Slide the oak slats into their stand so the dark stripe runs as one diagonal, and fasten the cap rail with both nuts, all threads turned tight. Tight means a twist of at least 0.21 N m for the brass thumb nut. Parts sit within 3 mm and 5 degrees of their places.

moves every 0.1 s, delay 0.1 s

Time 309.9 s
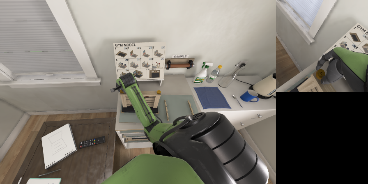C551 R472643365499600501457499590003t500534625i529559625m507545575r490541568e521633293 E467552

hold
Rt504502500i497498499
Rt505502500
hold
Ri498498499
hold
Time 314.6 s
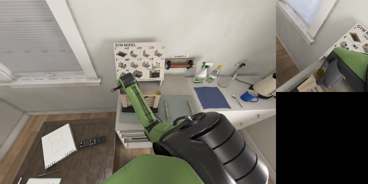C551 R472643365499600501457499590013t515528624i516567625m506544571r490540563e521633293 E467552

Rm500500497r500501498
hold
Rr500501499
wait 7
Rt500501500i500499500m500500501r500500501
Rt500496500i500504500m500500503r500500502
Rt498495500i502505500r500500503
Rt492497500i507503500m500500503r500500503
Rt486503500i513497500m500500503
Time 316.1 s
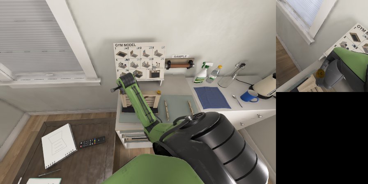C551 R472643365499600501457499590019t514524624i516571625m506544571r490541563e521633293 E467552

Rt484508500i515493500r500500502
Rt489509500i510491500
Rt497508500i504492500m500501501r500500502
Rt504508500i498493499m500501501
Rt506507499i495493498
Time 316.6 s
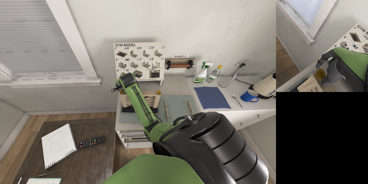C551 R472643365499600501457499590005t497532625i532561625m506544574r490541566e521633293 E467552

Rt506504500i496496499m500500501
Rt505502500i496498500
Rt506501500i496499499r500500501
Rt508500499i495500499m500500501
Rt510500499i494500499
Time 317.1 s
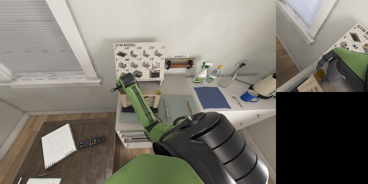C551 R472643365499600501457499590005t501533624i527561625m506544575r490541567e521633293 E467552

Rt511501499i492500499
Rt511502499i492499499
Rt510504499i493497499
Rt508505499
Rt505499500i498502500
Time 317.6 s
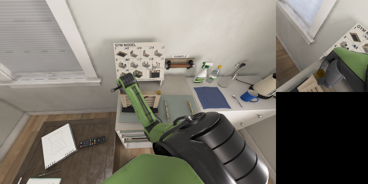C551 R472643365499600501457499590013t513528624i516566625m506544576r490541567e521633293 E467552

Rt503496500i498504500
Rt502495500i499505500
Rt495496500i503503500
Rt487501500i511500500
Rt482506500i516495500
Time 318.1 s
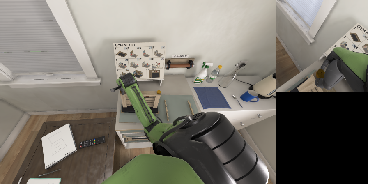C551 R472643365499600501457499590020t514523624i517571625m506544576r490541567e521633293 E467552

Rt485509500i515492500
Rt493509499i507492499
Rt501508499i500492499
Rt505508500i495492499
Rt506504500
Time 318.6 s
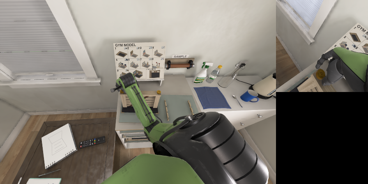C551 R472643365499600501457499590003t498534624i531560625m506544576r490541567e521633293 E467552

Ri496498499
Rt506501500
Rt507500500i495500499
Rt509500499i494500499
Rt511500499i493500499
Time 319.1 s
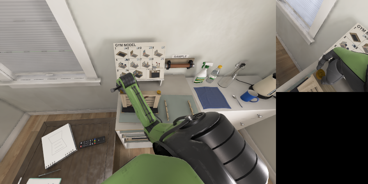C551 R472643365499600501457499590006t502532624i526561625m506544576r490541567e521633293 E467552

Rt511501499i492499499
Rt511503499i493498499
Rt510504499i495497499
Rt506499500i497501500
Rt504497500i498504500
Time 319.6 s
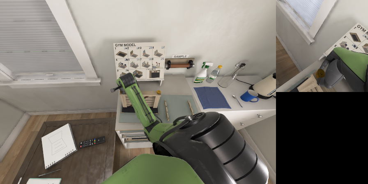C551 R472643365499600501457499590013t514528624i516566625m506544576r490541567e521633293 E467552

Rt502495500i499505500
Rt498496500i501504500
Rt490499500i508501500
Rt484504500i514496500
Rt483508500i516492500
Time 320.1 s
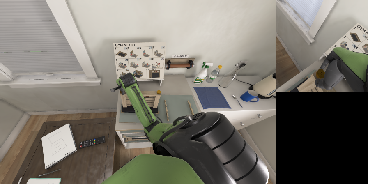C551 R472643365499600501457499590019t510523624i520570625m506544576r490541567e521633293 E467552

Rt489509500i510492500
Rt497509500i502493500
Rt504508500i497493499
Rt506507500i495493499
Rt506503500i497496499
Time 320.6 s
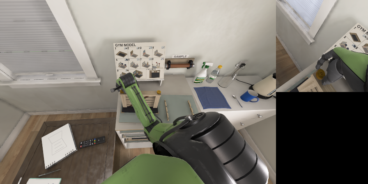C551 R472643365499600501457499590003t499534625i530559625m506544576r490541567e521633293 E467552

Rt506502500i497498499
Rt507501500i496499499
Rt508500499i494500499
Rt510500499i493500499
Rt511501499i492499499
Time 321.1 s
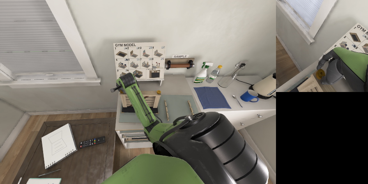C551 R472643365499600501457499590007t503531624i526562625m506544576r490541567e521633293 E467552

Rt511502499i492498499
Rt510504499i493497499
Rt508505499
Rt505498500i498503500
Rt503495500i499505500
